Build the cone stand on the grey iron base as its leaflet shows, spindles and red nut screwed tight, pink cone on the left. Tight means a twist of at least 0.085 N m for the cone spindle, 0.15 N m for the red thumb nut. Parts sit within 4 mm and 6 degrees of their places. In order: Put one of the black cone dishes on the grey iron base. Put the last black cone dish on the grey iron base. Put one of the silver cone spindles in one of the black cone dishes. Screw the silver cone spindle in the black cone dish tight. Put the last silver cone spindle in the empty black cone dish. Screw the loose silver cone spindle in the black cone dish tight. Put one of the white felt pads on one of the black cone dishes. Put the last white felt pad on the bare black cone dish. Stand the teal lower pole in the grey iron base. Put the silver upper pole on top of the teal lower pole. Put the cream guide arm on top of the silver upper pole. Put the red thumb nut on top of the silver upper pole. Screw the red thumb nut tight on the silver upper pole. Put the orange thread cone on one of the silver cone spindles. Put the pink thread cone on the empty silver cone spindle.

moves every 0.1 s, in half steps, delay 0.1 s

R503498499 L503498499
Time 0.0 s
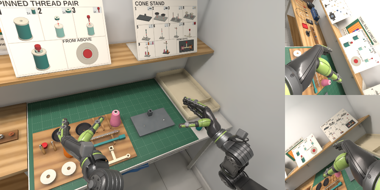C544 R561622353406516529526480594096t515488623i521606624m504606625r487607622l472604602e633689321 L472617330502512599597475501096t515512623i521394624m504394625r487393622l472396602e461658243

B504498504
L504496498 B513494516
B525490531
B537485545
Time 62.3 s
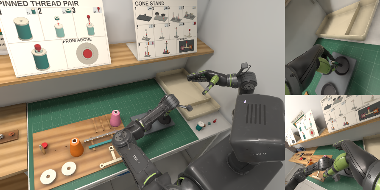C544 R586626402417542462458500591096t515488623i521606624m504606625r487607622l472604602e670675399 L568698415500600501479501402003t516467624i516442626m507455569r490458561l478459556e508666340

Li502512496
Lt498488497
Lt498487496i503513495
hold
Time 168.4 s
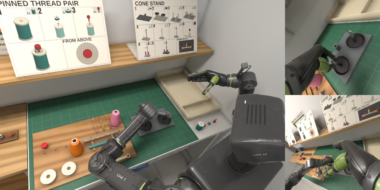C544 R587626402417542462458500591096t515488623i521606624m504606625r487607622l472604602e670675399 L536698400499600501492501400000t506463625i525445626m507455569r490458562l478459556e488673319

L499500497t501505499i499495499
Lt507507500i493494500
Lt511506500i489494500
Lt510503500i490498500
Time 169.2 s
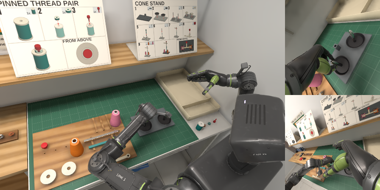C544 R586626402417542462458500591096t515488623i521606624m504606625r487607622l472604602e670675399 L536698400499600501492501400003t516466623i516441625m507455569r490458562l478459556e488673319

hold
Lt498489497i503512496
Lt498488497i503513496
Lt498487496i504513495
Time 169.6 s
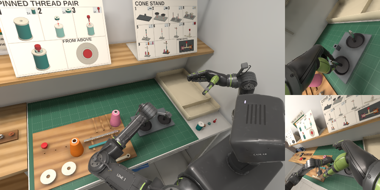C544 R587626402417542462458500591096t515488623i521606624m504606625r487607622l472604602e670675399 L536698400499600501492501400002t514465624i517442626m507455569r490458562l478459556e488673319

hold
Lt499486497i502514496
Li501513496
Lt501486497i500513496
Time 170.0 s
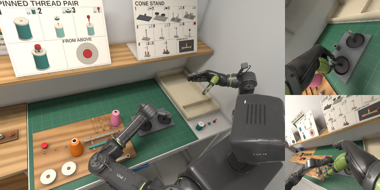C544 R587626402417542462458500591096t515488623i521606624m504606625r487607622l472604602e670675399 L536698400499600501492501400000t509464624i522444626m507455569r490458562l478459556e488673319

Lt497498500i503502500
Lt495501500i504499500
Lt495502500i504498500
Lt498503499i501496499
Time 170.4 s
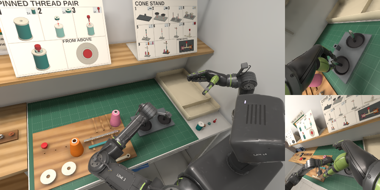C544 R586626402417542462458500591096t515488623i521606624m504606625r487607622l472604602e670675399 L536698400499600501492501400000t504463624i526445626m507455569r490458562l478459556e488673319

Lt505506500i496494500
Lt510506500i490494500
Lt512505500i489496500
Lt508500499i493501499
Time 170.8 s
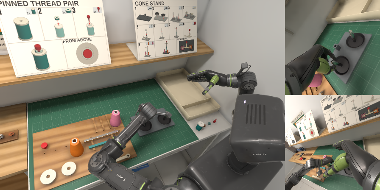C544 R586626402417542462458500591096t515488623i521606624m504606625r487607622l472604602e670675399 L536698400499600501492501400007t510469624i520438626m507455569r490458562l478459556e488673319

Lt504493498i498507498
Lt501487497i501513497
Lt501487497i502514497
Lt498489498
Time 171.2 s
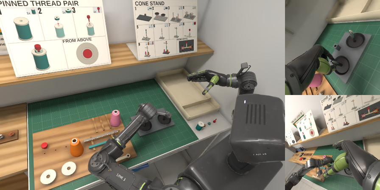C544 R586626402417542462458500591096t515488623i521606624m504606625r487607622l472604602e670675399 L536698400499600501492501400002t516466623i516441625m507455569r490458562l478459556e488673319

hold
Lt498488497i503513496
Lt498487497
Li504513496
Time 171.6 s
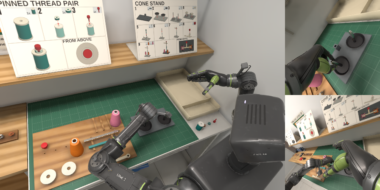C544 R587626402417542462458500591096t515488623i521606624m504606625r487607622l472604602e670675399 L536698400499600501492501400002t514466624i517442626m507455569r490458562l478459556e488673319

Lt498486497
Li502514496
Lt501486497
hold
